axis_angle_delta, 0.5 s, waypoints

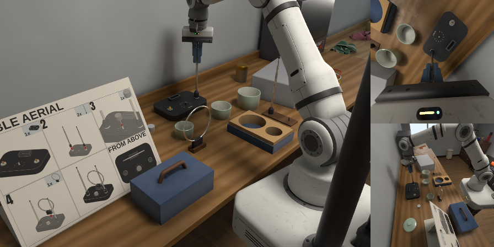R 694 -74 196, 1 0 -100, 65 76 0, 7. Camera -292 651 652, 71 -48 -52, -56 -83 0

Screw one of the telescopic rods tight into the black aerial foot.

position: 0.0 0.0 0.0; rotation: 0.01 0.00 -1.00 66.0; gripper: 0.0
